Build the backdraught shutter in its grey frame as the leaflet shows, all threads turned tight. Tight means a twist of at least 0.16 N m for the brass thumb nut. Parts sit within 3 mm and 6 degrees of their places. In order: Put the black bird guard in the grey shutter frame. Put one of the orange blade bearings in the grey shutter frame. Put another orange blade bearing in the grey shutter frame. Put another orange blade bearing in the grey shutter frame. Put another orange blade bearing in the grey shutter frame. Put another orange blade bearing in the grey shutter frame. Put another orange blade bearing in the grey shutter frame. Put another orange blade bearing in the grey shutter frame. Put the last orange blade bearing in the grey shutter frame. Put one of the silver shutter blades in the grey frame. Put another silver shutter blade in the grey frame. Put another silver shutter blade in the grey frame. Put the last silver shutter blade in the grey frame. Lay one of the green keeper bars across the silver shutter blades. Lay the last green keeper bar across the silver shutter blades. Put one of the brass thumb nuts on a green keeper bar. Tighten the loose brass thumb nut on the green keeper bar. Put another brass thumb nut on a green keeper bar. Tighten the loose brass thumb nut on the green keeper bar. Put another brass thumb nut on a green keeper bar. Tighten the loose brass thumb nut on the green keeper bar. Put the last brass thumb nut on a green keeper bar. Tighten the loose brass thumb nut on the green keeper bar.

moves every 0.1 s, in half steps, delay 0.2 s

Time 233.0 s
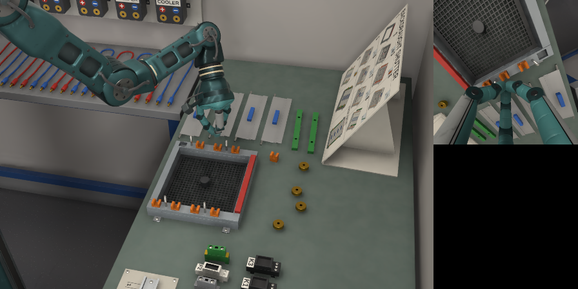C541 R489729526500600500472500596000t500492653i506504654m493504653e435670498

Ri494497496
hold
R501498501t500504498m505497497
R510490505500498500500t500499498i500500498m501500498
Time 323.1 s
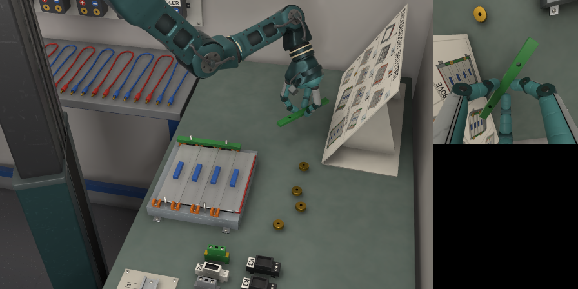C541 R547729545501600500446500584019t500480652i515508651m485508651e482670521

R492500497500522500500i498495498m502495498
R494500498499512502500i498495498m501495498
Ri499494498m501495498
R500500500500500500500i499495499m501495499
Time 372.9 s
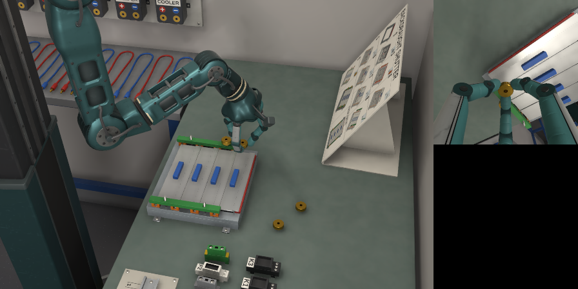C541 R506728510500600500402500482020t500482651i516509652m484509651e430686480

B485500519
B471499536
B460498549
R488494504499500497500 B456498554
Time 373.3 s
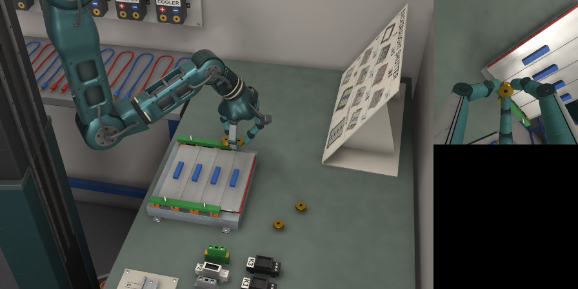C541 R502728514499600501402499478020t500482651i516509652m484509651e428686481

R490496502 B459498550
B468499538
B483500520
R514504496
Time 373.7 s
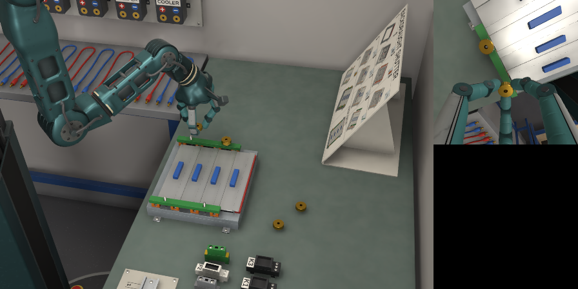C541 R475727529501600500407501463020t500482651i516509652m484509651e410686483

hold
Ri488492493m511493494
Ri488492493m511493494
Ri488492494m511493495
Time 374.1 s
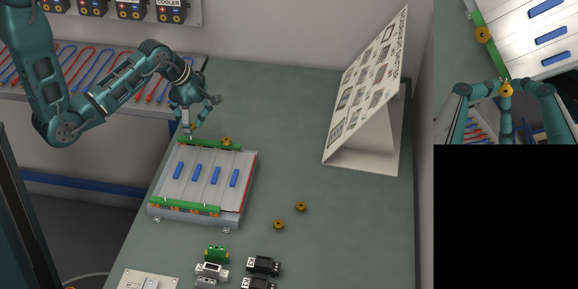C541 R474728529500600500408500462020t500482651i516509652m484509651e405686483

Ri489492494m511493495
R501500498i489492494m511492495
Ri489492494m511492494
Rt500508497i489492494m511492494
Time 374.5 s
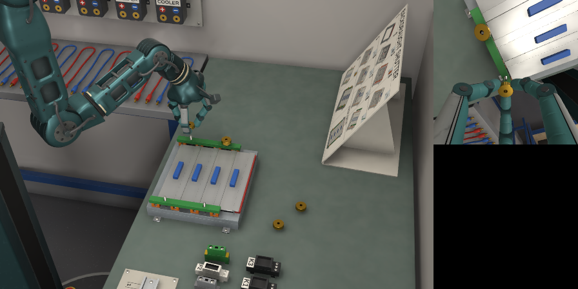C541 R472728529500600500408500462020t500482651i516509652m484509652e406686484

Ri489492494m511492494
R497506501i489492494m511492494
R496516500i489492494m511492494
R498522499i489492494m511492494
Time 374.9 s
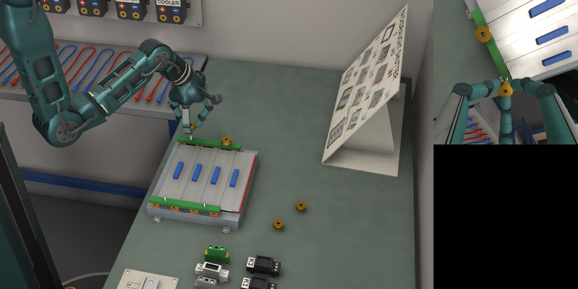C541 R473728530500600500408500462020t500481652i516509652m484509652e406686484

R500524500i489492494m511492494
R502518501i489492494m511492494
R502508501i489492494m511492494
R502502501t500509496i489492494m511492494
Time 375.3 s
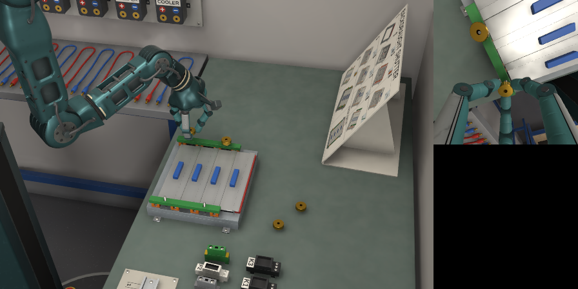C541 R473733530500600500408500462020t500481652i516509652m484509652e405686483

R499502497i489492494m511492494
Ri489492494m511492494
R497502498i489492494m511492494
R497502501i489491494m511492494
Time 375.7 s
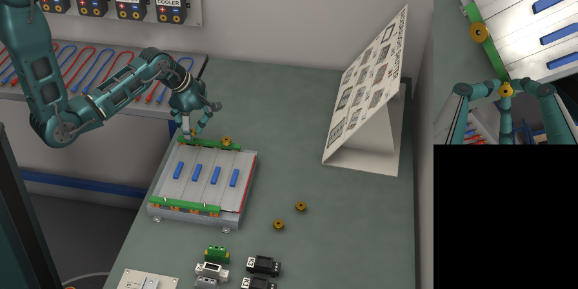C541 R473734529500600500408500462020t500481652i516509652m484509652e405686483

R499502502i489491494m511492494
R501500503i489491494m511492494
R502500504i489491494m511492494
R501504503i489491494m511492494
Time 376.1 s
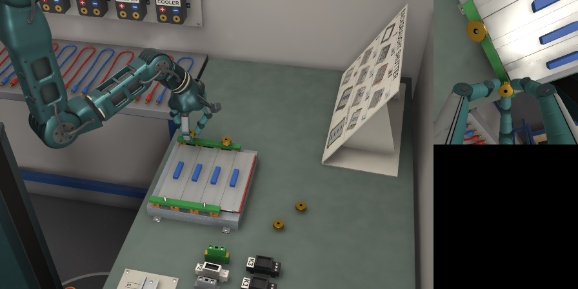C541 R472734529500600500408500462020t500481652i516509652m484509652e404686483

R500512500i489491494m510492494
R501512498i489491494m510492494
Ri489491494m510491494
Ri489491493m511491494
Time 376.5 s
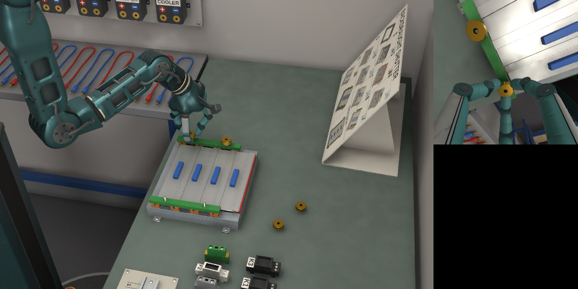C541 R473735530500600500408500462020t500482651i516509652m484509652e405686483

Ri489491493m510491494
Rt500508497i489491494m510492495
Rt500504499i495496498m505496498
Rt500499500i500500501m501500500
Ri501501500m499500500
Rt500498500i501501500m499501500
Rt500498500i502501500m498501500
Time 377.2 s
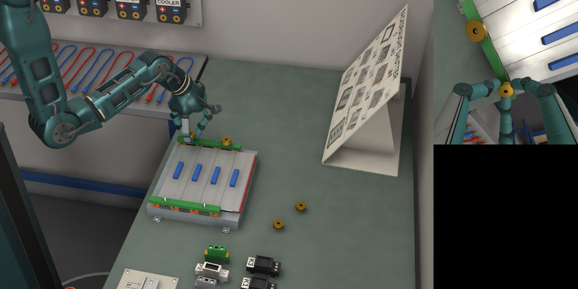C541 R473735530500600500408500462022t500481652i517510652m483510652e404686483

Rt500497500i503502500m497502500
Rt500492500i508505500m492505500
R500500500i507504500m493504500
Rt500494500
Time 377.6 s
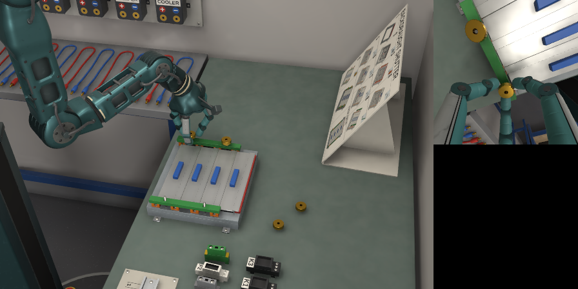C541 R473736530500600500408500462028t500478652i519511652m481511652e404686483

hold
R490496497t500499501
R473488491t500499501
R471488483
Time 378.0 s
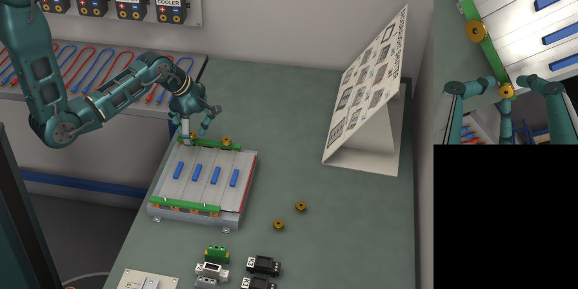C541 R473736530500600500408500462042t500471652i525515652m475515652e404686483

R485494475
R491500472
R486502473t500508498
R477502480t500510497
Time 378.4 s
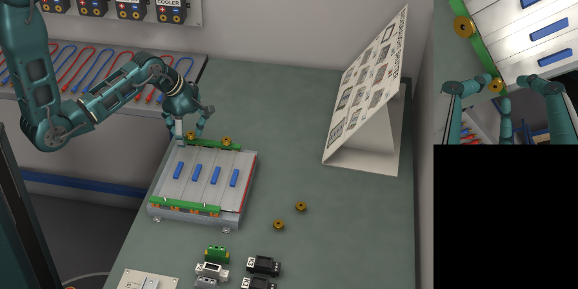C541 R469734526501600500408501461047t500464654i526515652m475515652e400685479

R469502489t500511497
R466500506t500512497
R470500520
R479500532
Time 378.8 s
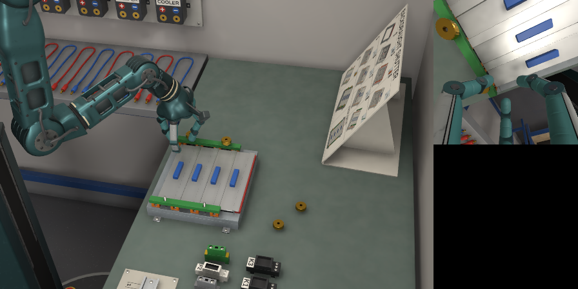C541 R465734522501600500407500462043t500469653i526515652m474515652e396685476

R491502532t500498500
R504502528t500495501
R512500523
R517500515
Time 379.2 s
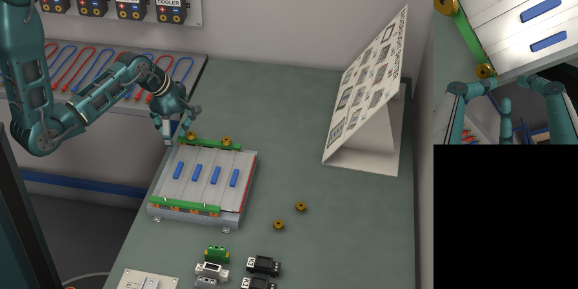C541 R461734528500600500408500462040t500475651i526515652m474515652e397685476

R524500507t500495502
R526500495
R527500486t500495502
R522502471t500495501
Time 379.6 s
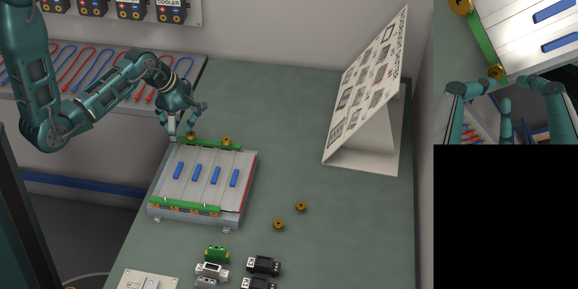C541 R465734531500600500408500461041t500473652i526515652m474515652e401685479

R513504461
R500502461
R486500469t500505499
R477500480t500507499
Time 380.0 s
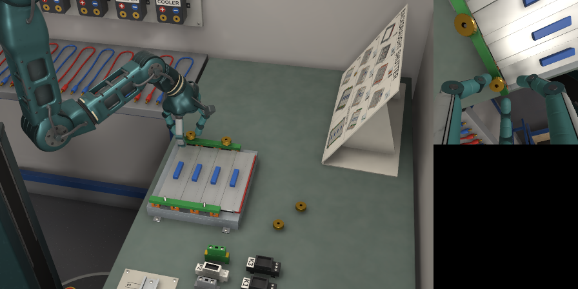C541 R469734527500600501408500461047t500464654i526515652m474515652e401685480

R473502491t500508498
R470502503t500510498
R468502516t500511497
R473500531t500509498
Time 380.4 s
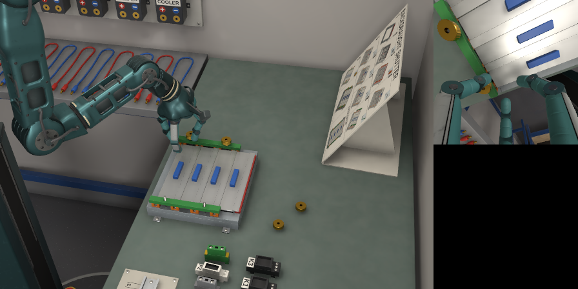C541 R466734522501600500407501462046t500465654i526515652m474515652e397685477

R480500542t500505498
R495500536t500501500
R510500527t500497501
R520500514t500495501
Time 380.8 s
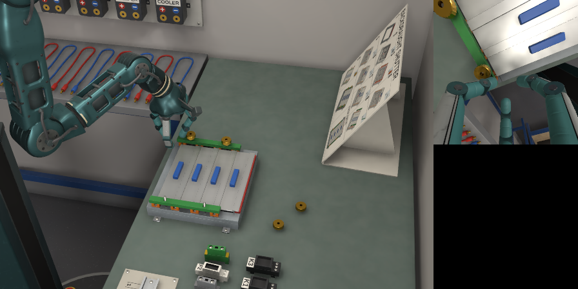C541 R461734528500600500408500462039t500475651i526515652m474515652e397685475

R523500504t500495501
R524500495
R526500487t500495502
R524500475t500494502
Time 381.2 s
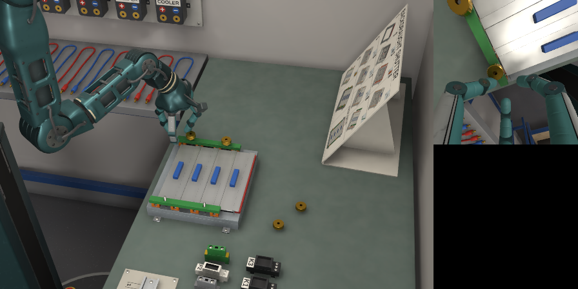C541 R464734531500600501408500461040t500474651i526515652m474515652e400685479

R516502461
R505502456
R492502463t500504499
R479502476t500506499
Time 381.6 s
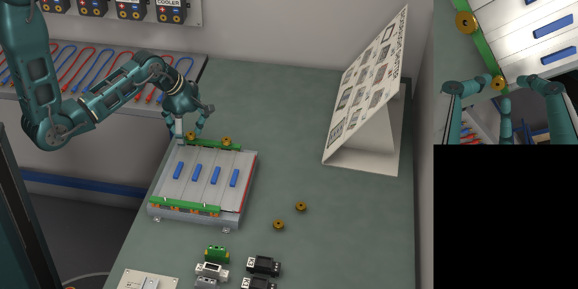C541 R469734527500600501408500461047t500464654i526515652m474515652e401685480

R471500490t500507499
R470502503t500508498
R472502516t500508498
R473500526t500508498
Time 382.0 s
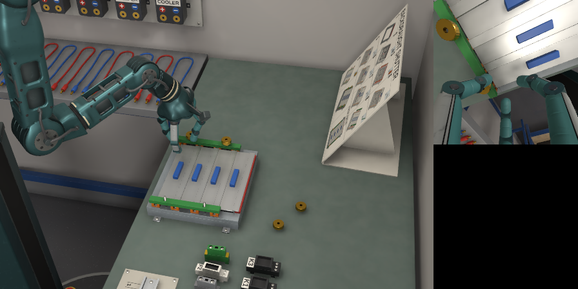C541 R465734522501600500407500462045t500467654i526515652m474515652e397685477

R476500541
R492500542
R504500533t500498500
R509500517t500496501
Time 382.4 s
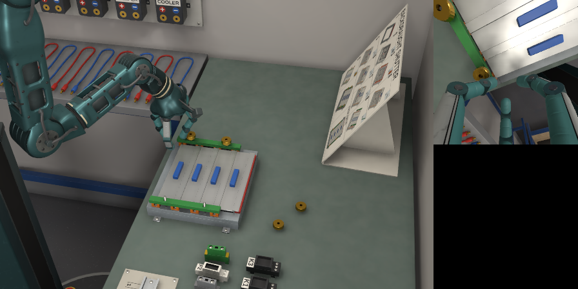C541 R461735527500600500407500462040t500475651i526515652m474515652e396685475

Rt500496501
hold
hold
R503500499t500498500
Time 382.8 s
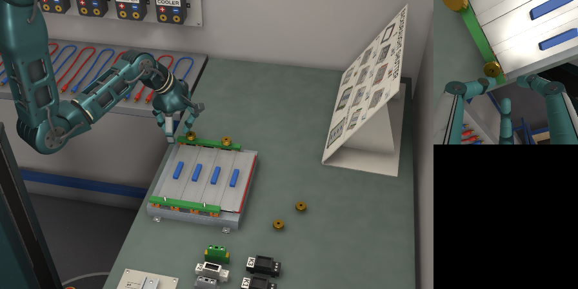C541 R462735530500600500408500461042t500472652i526515652m474515652e399685477

R512500503
R522500501
R526500495t500497501
R528500484
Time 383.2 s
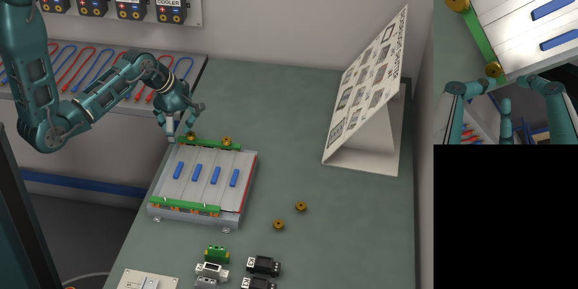C541 R463735531500600500408500461041t500472652i526515652m474515652e400685478

R521502473t500498501
R511502465
R498500464t500504499
R487500467t500506499
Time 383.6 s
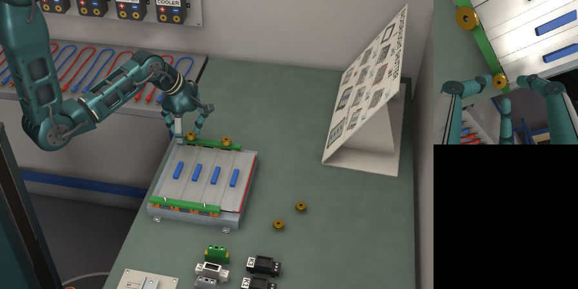C541 R469735529500600501408500461046t500465654i526515652m474515652e401685480

R478502478t500508498
R472502488t500509498
R470502503t500510497
R469500517
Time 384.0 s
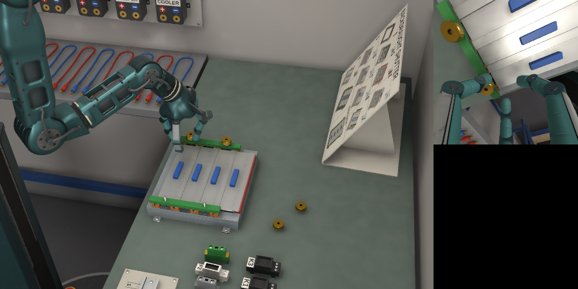C541 R467735522501600500408501462046t500465654i526515652m474515652e398685478

R476500530t500506498
R486500536
R497500533t500499501
R507500527t500497501
